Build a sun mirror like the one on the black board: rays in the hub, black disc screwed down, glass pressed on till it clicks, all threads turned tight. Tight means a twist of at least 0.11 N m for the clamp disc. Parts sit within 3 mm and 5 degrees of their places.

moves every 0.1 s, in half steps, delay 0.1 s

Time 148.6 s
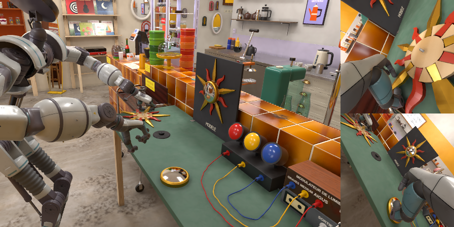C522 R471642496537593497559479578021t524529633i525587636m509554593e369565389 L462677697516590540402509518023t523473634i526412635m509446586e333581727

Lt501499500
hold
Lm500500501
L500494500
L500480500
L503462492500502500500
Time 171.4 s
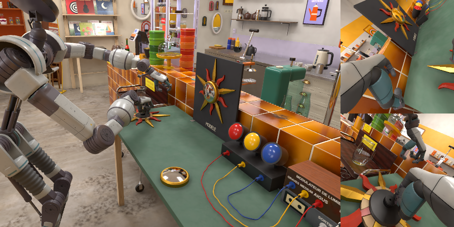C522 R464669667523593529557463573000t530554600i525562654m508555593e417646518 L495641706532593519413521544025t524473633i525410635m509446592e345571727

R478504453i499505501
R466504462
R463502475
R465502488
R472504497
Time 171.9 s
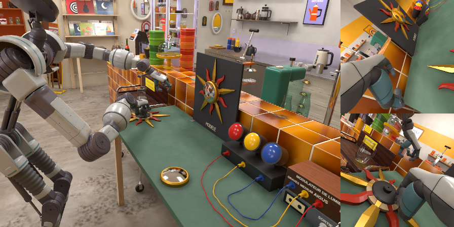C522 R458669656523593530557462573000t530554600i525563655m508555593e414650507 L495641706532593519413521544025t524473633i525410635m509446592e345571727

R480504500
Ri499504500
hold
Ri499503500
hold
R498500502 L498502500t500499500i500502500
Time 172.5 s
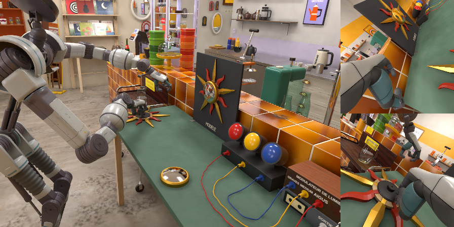C522 R454669655523593530557462573000t530554600i525563654m508555593e412651507 L495641706532593519413521544025t524473633i525410635m509446592e345571727

R498490502 L491506491498500502500t500498499i500502499
R500474500 L480512481498500504500t500499500i500501500
R502454486i499502500 L466522468495500507500
R502442466i500500501e523482477 L452530452493500511500
R502454434498502498500i500499500e519482444 L441536440490500513500
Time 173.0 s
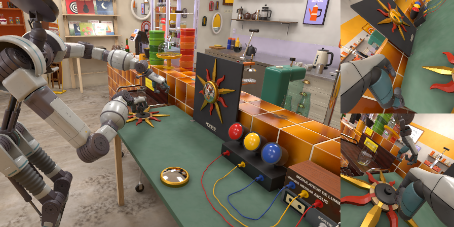C522 R454663653523593530557462573000t530554600i526561654m508555593e413650506 L489645701528594516412519544023t524472633i525411635m509446592e343571727

R504472406496502498500i500498500 L434542431490500515500
R505482394494500497500 L430544429490498517500
R507482392494500497500 L428544429488498517500
R507474394e502478402 L428546431488500517500
R505470396496502498500e502470402 L432546433488500517500
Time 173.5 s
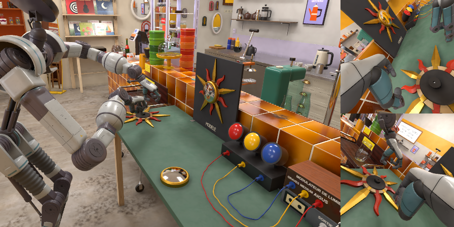C522 R456655628526593526557463573000t530554600i526560654m508555593e415646486 L471656683516599507410511541023t524472633i525411635m509446592e337570728

R507462396494502497500 L439540438490500515500
R508458400 L446532447490500513500
R507462410496500500500 L459528461493500509500
R505466426496500498500 L473518474495500507500
R503474446e500470450 L484512484
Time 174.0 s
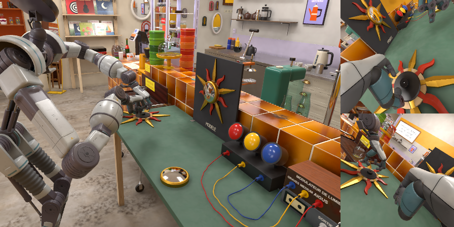C522 R457645603529593524557464574000t530554600i526560654m508555593e415638462 L456665669505600500409505540023t524472633i525411635m509446592e334571728

R502484464e502478464 L491508491498500504500
R503492478498500500500e502486480
R502496486
hold
hold
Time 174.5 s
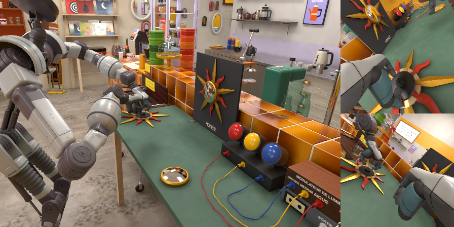C522 R458642595529593522556464574000t530554600i526560654m508555593e414633453 L454666667503600498409503540023t524472633i525411635m509446592e334571728

hold
L504514497
L507528493
R500500500 L507538493
L507536495
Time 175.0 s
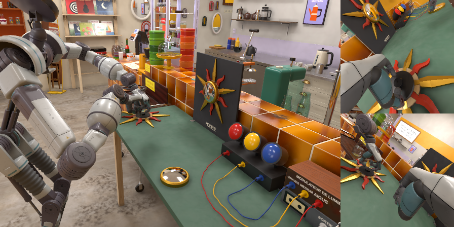C522 R458642595529593522557464574000t530554600i526560654m508555593e414633453 L455670666503600498409503540023t524472633i525411635m509446592e336573728

L503526494
L502514498
L500512500
hold
hold
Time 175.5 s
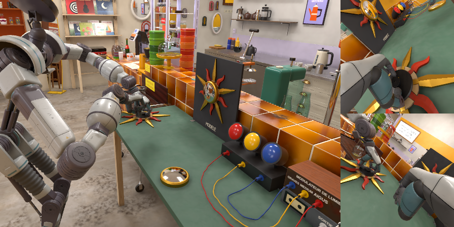C522 R458642595529593522556464574000t530554600i526560654m508555593e414633453 L456674665503600498409503540023t524473633i525412634m509446592e338575727

Lt501499501i500501501
L500512502502502498500t500496501i500504501
hold
L500516502500502500500t500495500i500504500
Li501505500
hold
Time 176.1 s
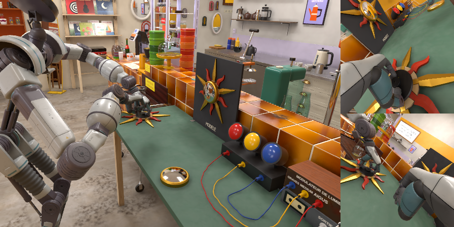C522 R458642595529593522556464574000t530554600i526560654m508555593e414633453 L456674665503600499409504542021t523471633i525414635m509446592e338575727

Lt501496501
Li500504501
L498514502500502500500i499499501
L498514502500512500500t501496501
L498514502500522500500t501499501i500500501
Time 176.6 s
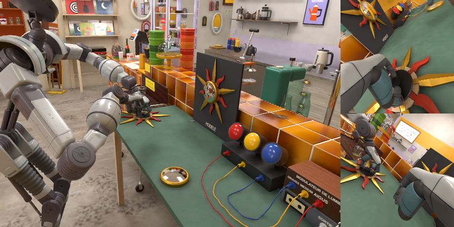C522 R458642595529593522556464574000t530554600i526560654m508555593e414633453 L456674665503600498410504543017t523469633i526417635m509446592e338575727

L500514500500526500500t501498500i501504500m500500499
L500514500500528500500t501494498i501508498m500500496
L500514500500528500500t501491498i502510497e516500498
L498512498500526500500m500500496
L498512498500518500500m500500496
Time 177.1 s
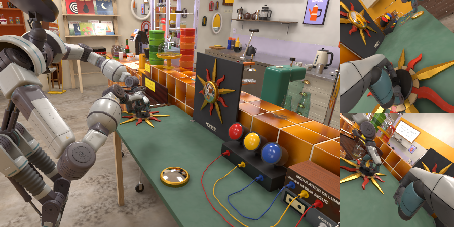C522 R458642595529593522556464574000t530554600i526560654m508555593e415633453 L456674665503600498422504562015t525467632i526418634m509446589e340575727

Lm500500496
L498512500
Lm500500496
L498512500498502502500
L498512500498514502500t499492498i501509497m500500496
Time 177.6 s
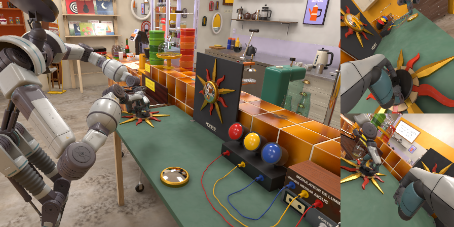C522 R458642595529593522556464574000t530554600i526560654m508555593e415633453 L456674665503600498425503566014t525467632i526418634m509446583e341575727

L498514500500528500500
L498514498500534498500m500499497
L500512498498532500500
L500512498498520500500
hold
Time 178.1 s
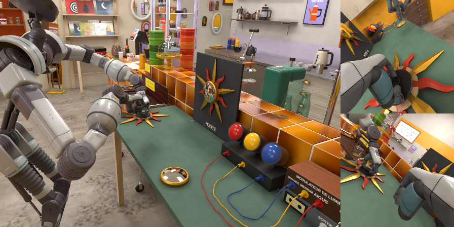C522 R458642595529593522556464574000t530554600i526560654m508555593e415633453 L456674665502600497441503581015t525467632i526418634m509445579e344577726

L498512500500504500500
hold
hold
L500512500498514500500
L500512500498526500500
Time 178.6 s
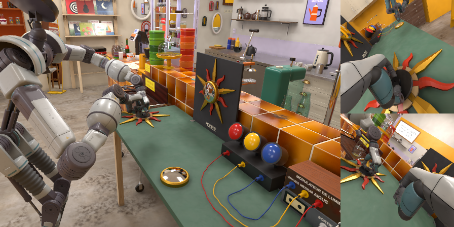C522 R458642595529593522556464574000t530554600i526560654m508555593e415633453 L456674665502600498443503582015t525466632i526418634m509445579e345578726

L500512498498522500500
hold
hold
L502502500500500500500
hold
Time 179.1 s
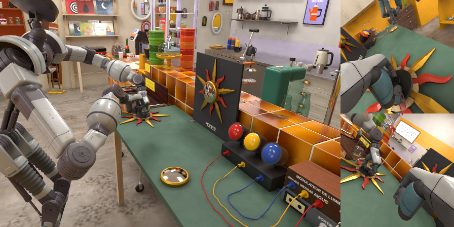C522 R458642595529593522556464574000t530554600i526560654m508555593e415633453 L456674665501600497453503588015t527466632i526418634m509445579e347580725

L502502500
hold
L500500500500500500500
hold
hold
hold
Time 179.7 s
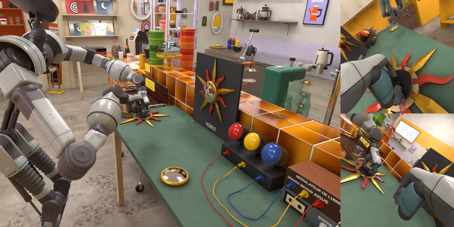C522 R458642595529593522556464574000t530554600i526560654m508555593e415633453 L456674665501600498452503588015t526467633i526418635m509445579e347579726

L500502500500500500500t497492497m500499500
L500508500498492498500t499496499i501504499
L498512500498482498500t501500500i500501500m500501500
L498514500t501501500i500499500m500501500
L498512500500494500500
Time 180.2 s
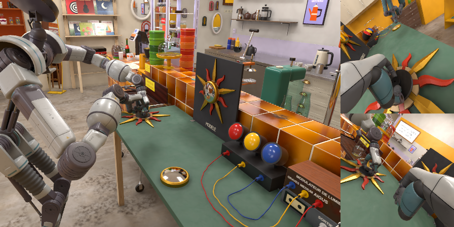C522 R458642595529593522556464574000t530554600i526560654m508555593e415633453 L456674665502600497446504584015t525466633i526417635m509444579e345579726

L498504500t501502500i500499500
L498492500t501503501i499498501
L498488500t501507502i499494500m500500501
L498486500t500507501i499493500m500501507
L498492500t499504500i499496500m500502509
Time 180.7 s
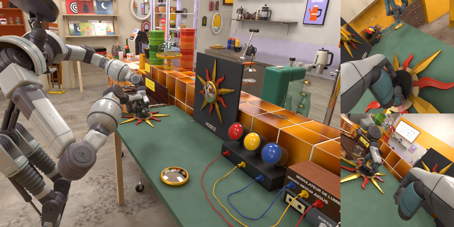C522 R458642595529593522557464574000t530554600i526560654m508555593e415633453 L456673665502600497444504583020t526470633i525414635m509445579e344578726

Lm500501509
Lt499499500m500499507
Lt499499500m500499505
hold
R500500500
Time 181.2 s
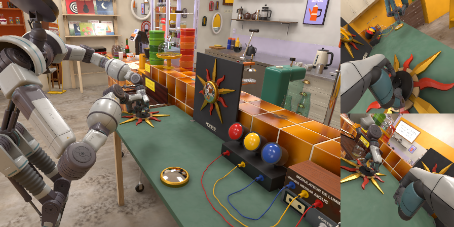C522 R458642595529593522557464574000t530554600i526560654m508555593e415633453 L456672665502600497444504583025t525474633i525410635m509446591e344577726

hold
hold
R501500488500502500500 L500488500m499500501
R503500472498504500500 L500472498
R506500448498504500500 L504452484
R507500426496504500500 L510446465500498500500
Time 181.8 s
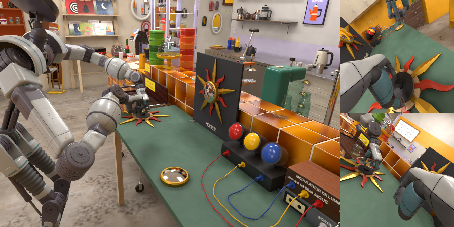C522 R458642591530593521558465574000t530554600i526560654m508555593e414633451 L456668665502600497444504583025t524474633i525410635m508446593e343576727

R509500408496506500500 L518458434500496502500
R513500399496508500500e463456411 L527478409500496502500e548512490
R515502395494508499500e459446408 L531490395500496500500e563518484
R515500393494508499500e455442412 L533490393502494500500
R513500393494508499500e450440413 L531492395500494500500
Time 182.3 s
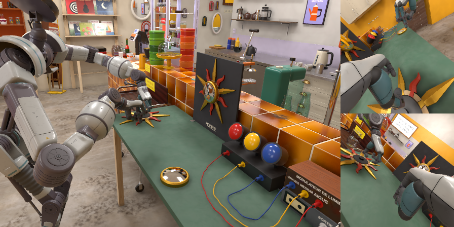C522 R462642566532593516562467571000t530554600i526560654m508555593e405623430 L462660644502600497441503581025t524474633i525410635m508446593e352578725

R511500395494508499500e448438417 L529492395500494500500
R513498395494508499500e445432423 L529490395500494500500
R513500395494508499500e443426426 L531488393500494498500
R513502395494508499500e442424430 L531492395500494500500
R513500395494510499500e442422434 L531494395500496500500
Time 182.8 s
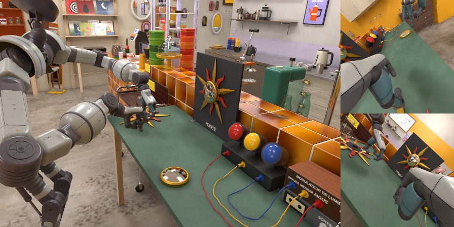C522 R465642538534594508566470568000t530554600i526560654m508555593e390606408 L470657616502600498437503578025t524473633i525410635m508446593e371584717

R513500395494510499500e443418442 L533494395500496498500
R513500395494508499500 L531494395500494498500
R513500393494508499500 L531496395500494500500
R513500393496508500500 L531496395500494500500
R513498393496508500500 L531498393500494498500
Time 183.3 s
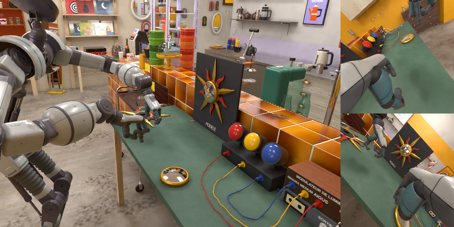C522 R469642509535594501572472564000t530554600i526560654m508555593e375584394 L479655589501600498433502575025t524473633i525410635m508446593e391592704

R513500395494508499500 L529500393500494498500e571526428
R513498395494508499500 L529502395e570522424
R515500395494508501500 L531502395500496500500e564522419
R515498395494508501500 L531502395500494500500e561522415
R513500393494508499500 L531502393500494498500e557520412
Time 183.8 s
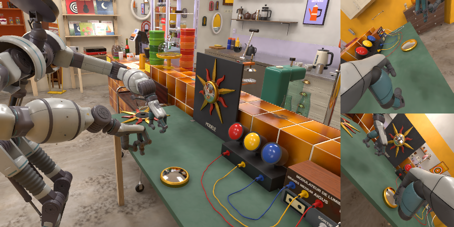C522 R473642481535593494576475560000t530554600i526560654m508555593e362561387 L487655560501600498430502571025t524473633i525410635m508446593e410599684

R513502393496508500500 L531506393500494498500e554520410
R513500397496508500500 L531504395498494498500e550516407
R511500409496508501500 L531508395500494498500e546516405
R510498423496506500500 L531506395500494498500e543512400
R507500442496504500500 L531508395e537510398
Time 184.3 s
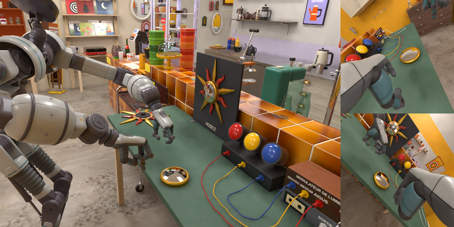C522 R476642455534593488580478556000t530554600i526560654m508555593e354545386 L495657532501600498426502568025t524473633i525410635m508446593e425603659

R505500460496504500500 L531508395498496498500e533508397
R503502478 L529510395498494500500e529508395
R501500488 L531508397500494500500e525504394
R501498494 L530506407500496498500e518500402
L524506420500496498500e512500417
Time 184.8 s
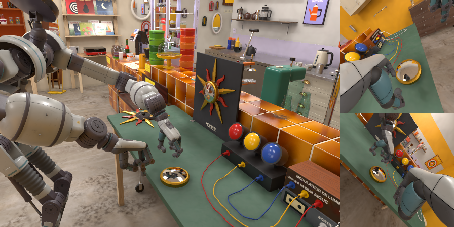C522 R477642446534593485581479554000t530554600i526560654m508555593e352541386 L503658505500600498423501564025t524473633i525410635m508446593e433605631

L515506443e507500440
L511506463498498498500e503500460
L509502479498498498500
L503502488
L500502496
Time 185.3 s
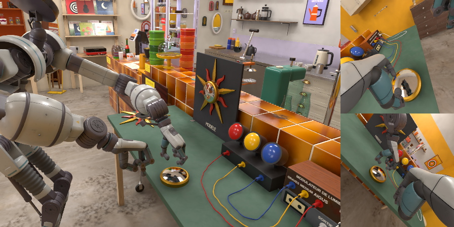C522 R477642446534593485581479555000t530554600i526560654m508555593e352541386 L506659493501600498422502562025t524473633i525410635m508446593e436604616

L500500498
hold
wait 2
Lt500501502i500497502m500499501
Lt500513511i499482505m500494514
Lt500535516i501459505m498466540
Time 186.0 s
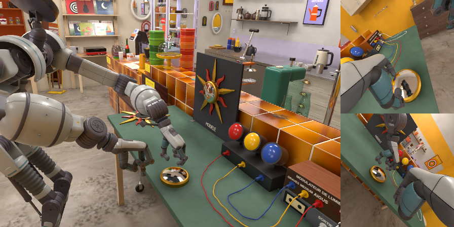C522 R477642446534593485581479555000t530554600i526560654m508555593e352541386 L507659492502600498422503562027t524474634i525409636m508445594e436604615

Lt498555506i504440496m497428543
Lt495556488i506452492m498406524
Lt496538482i505469489m500426500
Lt499518486m501461491
Lm500486494
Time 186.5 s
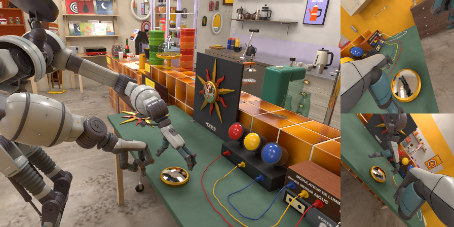C522 R477642446534593485581479554000t530554600i526560654m508555593e352541386 L507659492502600498422502562119t519539636i530343632m506348635e436604615

Lt502503496i500499499
Lm500497499
L500504496t500497501i500503502m500501502
L504512486t500494506i500506506m500505506
L507524477t500491510i500509509m500509509e501500472
L508542469t500489510i500511510m500511510e506488465
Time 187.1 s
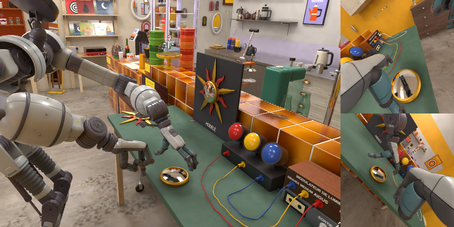C522 R477642447534593485581479555000t530554600i526560654m508555593e352541386 L507660491501600498422502562119t521542632i530343632m506342634e435605614

L508554471500498498500t500488508i500511509m500512509e504492464
L504552482t500493505i500501500m500501500
L502540496500500498500t500499501i500501500m500500499
L500524502t500507496i500501502m500502502
L498514500t500504497i500503503
